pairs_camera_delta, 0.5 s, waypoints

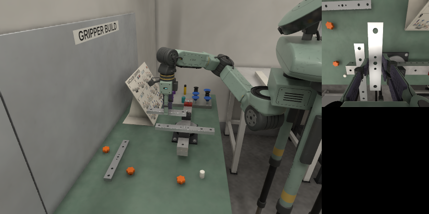R 27 11 968, 0 89 45, 18 -44 88, 31. Base. Camera 644, -1 -89 -45

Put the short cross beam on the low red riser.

position x=+98 y=-109 z=+148 rotation rx=+0.1 ry=+0.2 rz=-0.3 grip=-12 | base forward=+0 left=+0 turn_left=+0.0
